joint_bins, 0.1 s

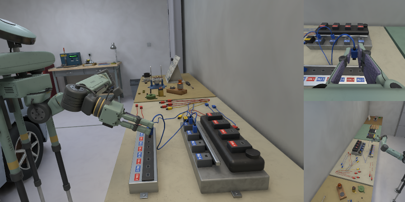R joints -21 111 86 100 131 96 -93, 859 -194 185, 85 26 -45, 30 -96 0, 18. Torso joints 591. Base. Camera 1068 -760 447, -29 91 -29, 96 28 -8

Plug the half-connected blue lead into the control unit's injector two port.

133 124 138 132 140 131 117 0 128 128 128 128
